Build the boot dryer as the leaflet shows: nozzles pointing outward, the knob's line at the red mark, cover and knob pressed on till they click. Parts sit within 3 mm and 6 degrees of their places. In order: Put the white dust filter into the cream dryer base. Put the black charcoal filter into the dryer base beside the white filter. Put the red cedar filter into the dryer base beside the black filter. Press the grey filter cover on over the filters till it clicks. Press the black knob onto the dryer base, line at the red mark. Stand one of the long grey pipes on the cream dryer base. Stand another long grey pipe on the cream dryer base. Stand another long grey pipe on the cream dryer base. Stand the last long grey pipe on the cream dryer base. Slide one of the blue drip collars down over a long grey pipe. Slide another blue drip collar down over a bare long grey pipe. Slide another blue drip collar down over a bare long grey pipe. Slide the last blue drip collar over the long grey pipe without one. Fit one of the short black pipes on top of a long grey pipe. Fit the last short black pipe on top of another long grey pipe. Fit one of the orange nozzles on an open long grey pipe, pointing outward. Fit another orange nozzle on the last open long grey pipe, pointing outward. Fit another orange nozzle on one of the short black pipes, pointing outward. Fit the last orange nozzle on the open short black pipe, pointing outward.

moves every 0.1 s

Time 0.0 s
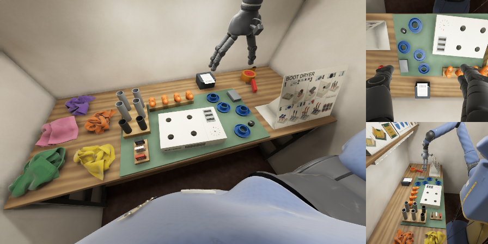C554 R556573381500600499402500480152t500408677i515590678m485590678e639462312 E489553

R499499499
B499502502
B495509507
R498498498 B489518514
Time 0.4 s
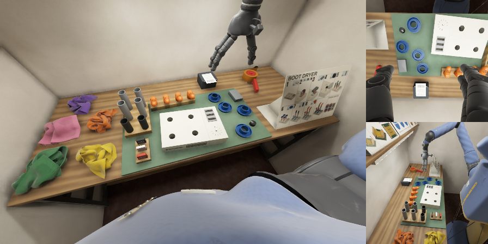C554 R555573381500600499402499480152t500408677i515590678m485590678e639462312 E489553

B483526521
B478534528
B474541533
B470547538
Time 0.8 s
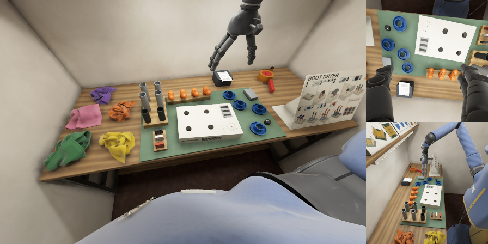C554 R555572380500600499402500480152t500408677i515590678m485590678e638461312 E489553

R500499499 B466552543
B463556546
B462558547
B461558548
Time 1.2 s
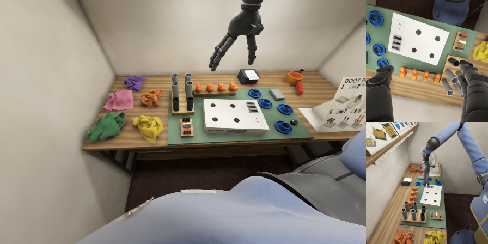C554 R556572380500600499402500480152t500408677i515590678m485590678e643462312 E489553

B462558548
B463556546
B465553543
B469548539
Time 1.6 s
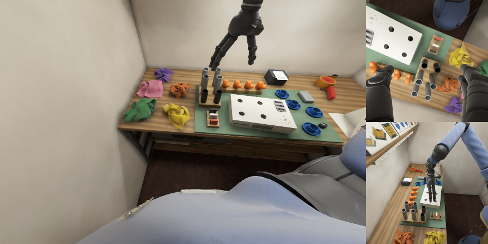C554 R556573381500600499402500480152t500408677i515590678m485590678e643462312 E489553

B473542534
B477536529
B482528523
B488519515
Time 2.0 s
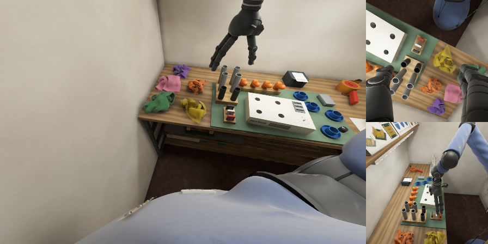C554 R556573381500600499402500480152t500408677i515590678m485590678e640462313 E489553

B494510508
hold
hold
hold
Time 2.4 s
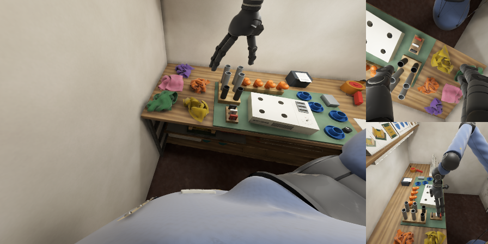C554 R556573381500600499402500480152t500408677i515590678m485590678e639462312 E489553

hold
hold
E490497
R500499499 E464490
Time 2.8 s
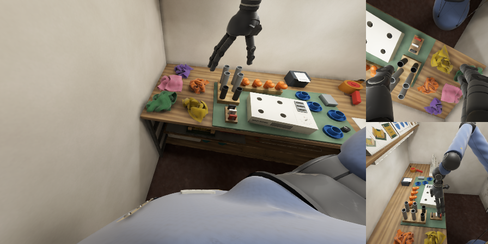C554 R553573382500600499402500479152t500408677i515590678m485590678e637462315 E488553

E431482
E402474
E390471
E399473
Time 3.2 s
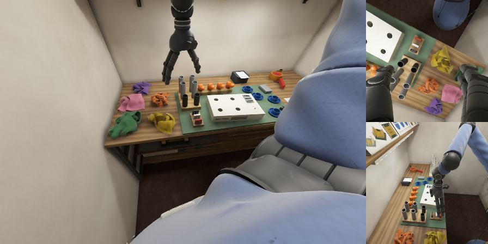C548 R491575389500600499418500443152t500408677i515590678m485590678e595464359 E465547

E427480
hold
hold
hold
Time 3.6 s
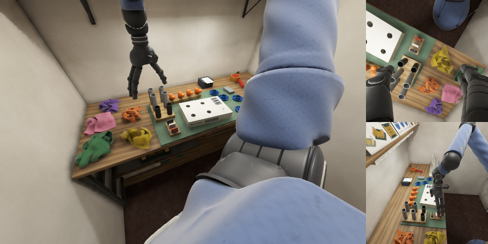C545 R461576383500600499430500428152t500408677i515590678m485590678e568465374 E454544

hold
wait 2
R501500498t500501500i500499500m500499500
R506507500500503500500t500509500i500491500m500491500
R512517502500506500500t500512500i500488500m500488500
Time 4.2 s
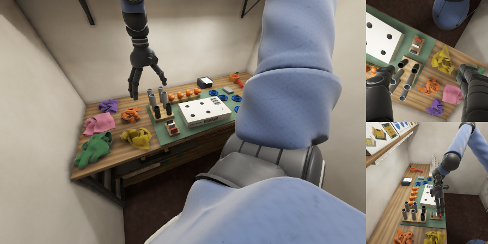C545 R462579384500600499428500430149t500413677i515585679m485585679e568466375 E454544

R517529503499509501500t500511500i500489500m500489500
R520539503499512501500t500509499i500490499m500490499
R520543504499514501500t500507500i500489500m500489500
R519544503499515501500t500506500i500489500m500489500e520535519
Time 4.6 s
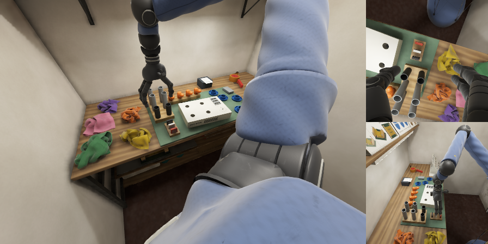C545 R469595386499600498417498444123t500425677i515571678m485571678e575476380 E454544

R518544502500516502500t500506500i500488500m500488500e521538518
R519544502500517502500t500507500i500489500m500489500e521538516
R519544503500516502500t500507500i500489500m500489500
R517544503500515502500t500508500i500489500m500489500
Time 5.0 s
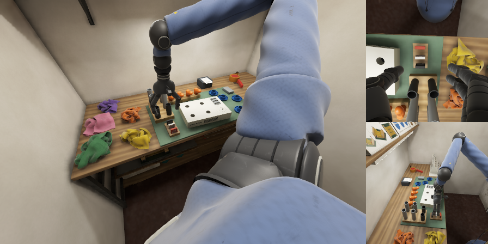C545 R477615387496600497406495465102t500433677i515558678m485558678e582491387 E454544

R516544503500514501500t500508500i500488500m500488500
R515542502500512501500t500509500i500488500m500488500
R510536500500508501500t500509500i500489500m500489500
R506527499500505501500t500509500i500495500m500495500e507523507
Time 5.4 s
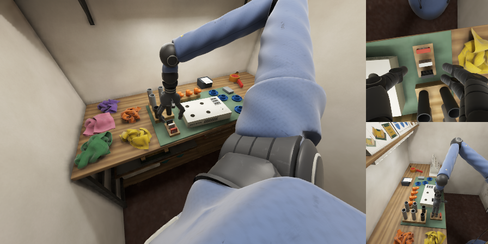C545 R482633388495600497402494480079t500443677i515545678m485545678e586502391 E454544

R502514499t500509500i500496500m500496500
R501504499t500510500
Rt500501500i500497500m500497500
Rt500509499i500490499m500490499
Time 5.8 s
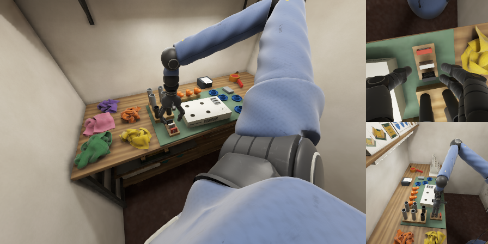C545 R483635389494600497402494481068t500451677i515542678m485542678e587505392 E454544

Rt500505500i500499500m500499500
Rt500510499i500495499m500495499
R499498498t500502500i500504500m500504500
R498497497
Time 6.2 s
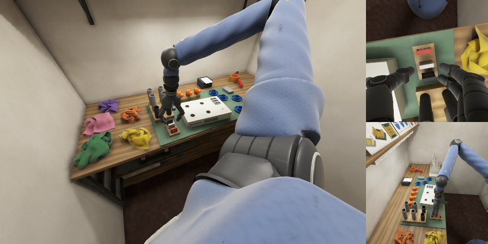C545 R483635388494600497402494481057t500459676i515538678m485538678e587504392 E454544

Rt500498500
hold
hold
hold
R500500501
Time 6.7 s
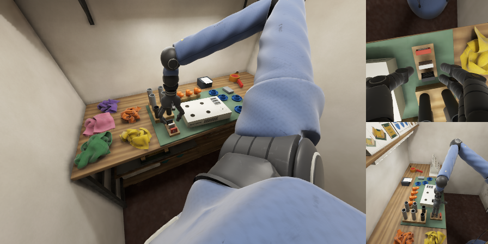C545 R482635388494600497402494481061t500457676i515541678m485541678e586504392 E454544

R500502503
hold
R500500500500501501500
hold
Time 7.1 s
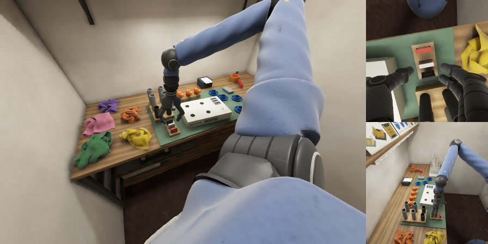C545 R483636389494600497402493482061t500457676i515541678m485541678e587505392 E454544

R500498498500500500500
R500498498
R500500499
R500506499
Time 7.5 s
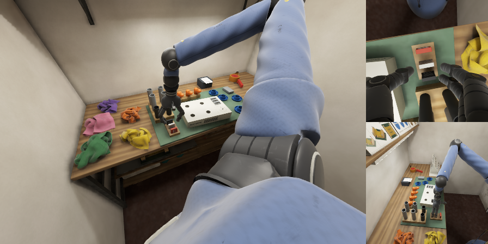C545 R483636389494600497402493482061t500457676i515541678m485541678e587505392 E454544

R500512499
R500515499
R500514498
R500508498
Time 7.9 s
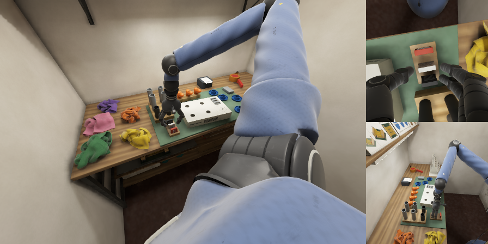C545 R482642389494600497402494482061t500457676i515541678m485541678e584507394 E454544

hold
hold
R500498499
Rt500510500i500493500
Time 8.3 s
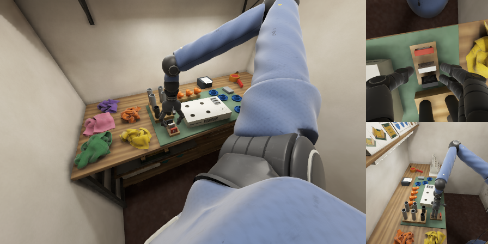C545 R483643389494600497402493482061t500457676i515541678m485541678e584507394 E454544

Ri500494501
Rt500510500i500494501
Rt500506500i500494501
Rt500504500i500493500
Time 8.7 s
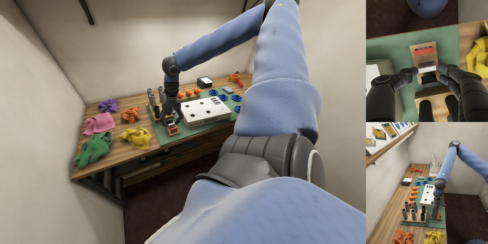C545 R483643389494600497402493482046t500468677i515533679m485541678e584507394 E454544

Ri500492500
Ri500492499
Ri500492499
Rt500502500i500492499
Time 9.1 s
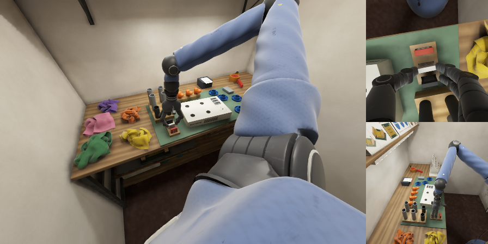C545 R483643389494600497402493482043t500469677i515528679m485541678e584507394 E454544

Rt500503500
Rt500505499
Rt500506499
Rt500508498
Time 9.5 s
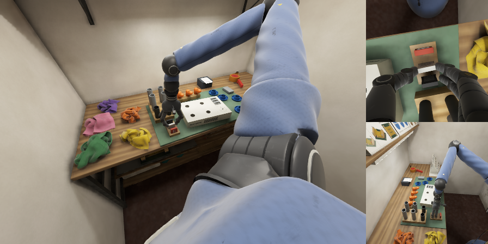C545 R483643389494600497402493482043t500469677i515527679m485541678e584507394 E454544

R500497499
R500485499
R502472500
R511462505
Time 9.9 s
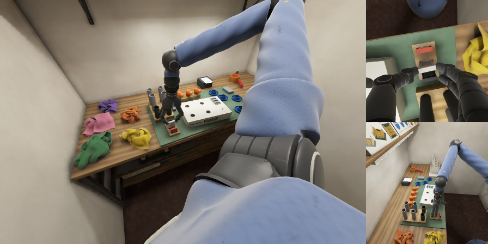C545 R484635390494600497402493482042t500470677i515529680m485541678e587505392 E454544

R522460512500501500500e538506485
R533467520e546518485
R540477526500501499500e547527486
R543484529500502499500
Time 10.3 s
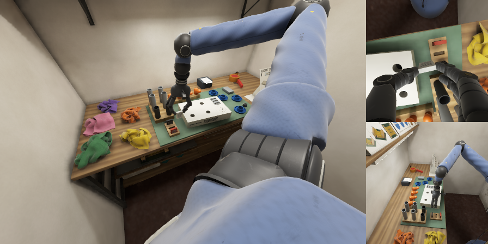C545 R495624398492600497402492483042t500471677i515529680m485541678e606512386 E454544

R543489527
R535492521501501498500
R526495515501501498500
R521496513e513517495
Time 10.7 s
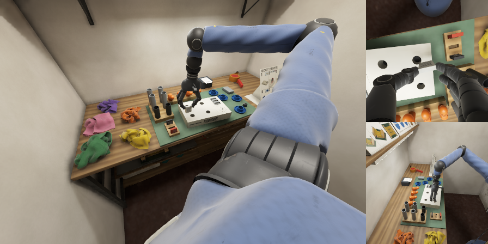C545 R511621408492600497401492485042t500471677i515529680m485541678e619526381 E454544

R520496512e513505492
R521496512501501499500e511498490
R522495512e511495489
R521496513e511493489
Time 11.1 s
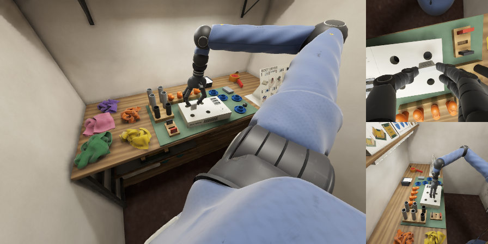C545 R520619414493600497401492486042t500471677i515529680m485541678e625527377 E454544

R521496513500501499500e509488489
R523496514e508480487
R531494520501501499500e508461479
R540493525501502499500e503443473
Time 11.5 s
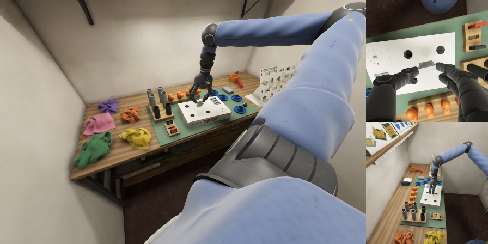C545 R531618422494600497401493487042t500471677i515529680m485541678e628517370 E454544

R545492527e499441472
R546492528500502500500e500460478
R546493529e505482485
R546497529501501500500e506495490
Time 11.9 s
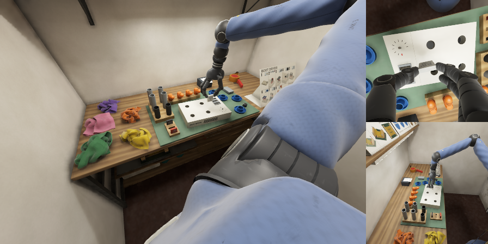C545 R551616435493600497401493490042t500471677i515529680m485541678e629499361 E454544

R545502529501501500500e505500495
R541508525e502503500
R528515517501501499500
R515519508
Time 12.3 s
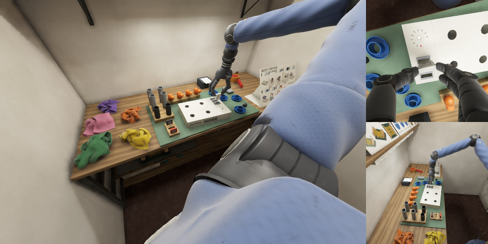C545 R565621445493600497401493491042t500471677i515529680m485541678e630499359 E454544

R505513503
hold
hold
hold
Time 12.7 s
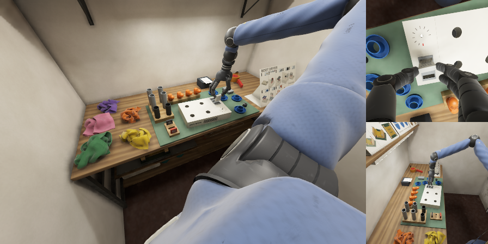C545 R566624445493600498401493491042t500471677i515529680m485541678e630501360 E454544

hold
R501501497499502501500
R501504495499503502500
R501507495499503501500
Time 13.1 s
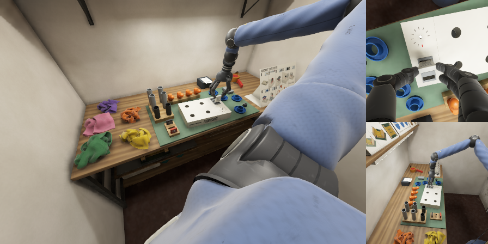C545 R567625444492600497401492494042t500471677i515529680m485541678e631502360 E454544

R500508497
R499507499500500500500
R500505499
hold
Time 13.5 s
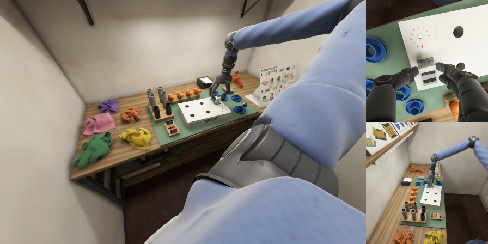C545 R567629444492600496400492494042t500471677i515529680m485541678e631504361 E454544

R500499498
hold
hold
R500509499
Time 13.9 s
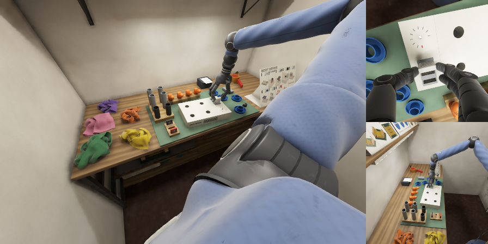C545 R567629444492600497401492494042t500471677i515529680m485541678e632504361 E454544

R500518499
R500520499
R500513499
R500505498
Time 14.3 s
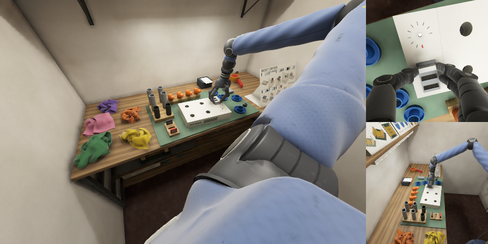C545 R566637444492600496400492494041t500471676i515529680m485541678e632508363 E454544

hold
Rt500504499
Rt500503499
Rt500502500i500494499
Rt500501500i500498500
R500498499t500499500i500501500m500501500
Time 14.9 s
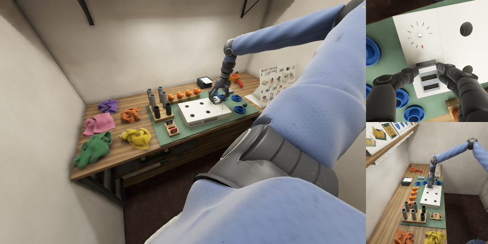C545 R567637444492600497400492494042t500471677i515529680m485541678e632508363 E454544

R500497499t500498500i500502500m500503500
Rt500497500i500503500m500504500
R500496498t500496500i500504499m500505500
Rt500488500i500513498m500509500
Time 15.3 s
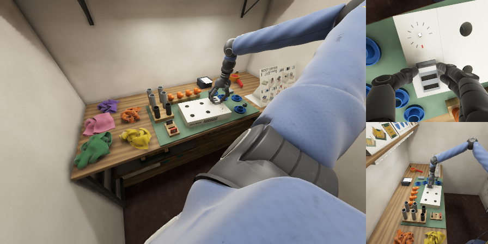C545 R567636444492600497400492494047t500468677i515532680m485544678e632508363 E454544

Ri500511498m500505500
Ri500508499m500501500
R499496499i500502499m500496500
R497485498m500494500
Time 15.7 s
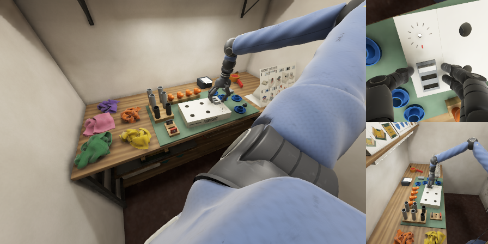C545 R567636444492600497400492494066t500457677i515542678m485549678e632508363 E454544

R492473495m500494500
R477470486500499500500
R461476478m500497500
R453485475500498500500
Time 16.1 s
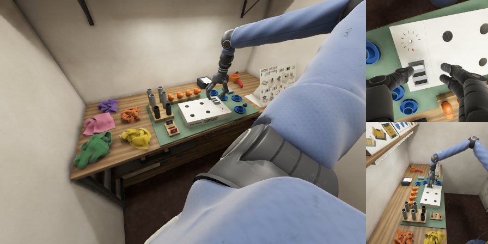C545 R557625439492600497401492493063t500457677i515542678m485543678e631504362 E454544

R450492474500498500500e490510515
R449497473500498500500e488512518
R449498473500498500500e487513519
R453499475500498501500e486513519
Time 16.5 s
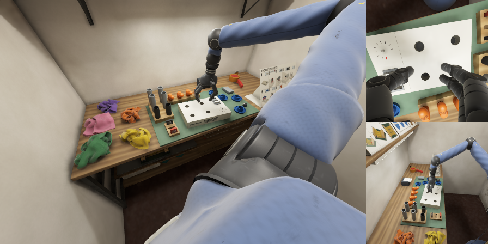C545 R536624429493600498401493491062t500457677i515542678m485542678e626507368 E454544

R457499477499498501500e488519520
R461499479499498501500e485514519
R462499480500498501500e478490513
R462499480500498500500e467466509
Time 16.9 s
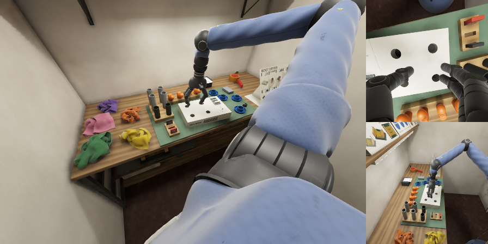C545 R519624420493600497401493488062t500457677i515542678m485542678e618508375 E454544

R459498477500498500500e463464509
R454498475500498501500e463476512
R451499475500498502500
R450502474500498502500
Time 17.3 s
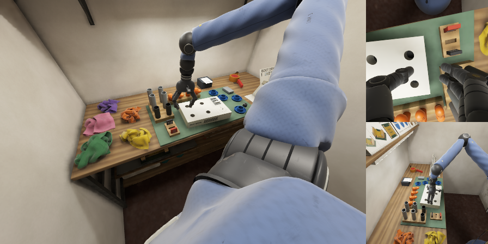C545 R503624412494600497401494485062t500457677i515542678m485542678e600494380 E454544

R450506474500498501500
R451511474500498501500
R461517480
R477523487
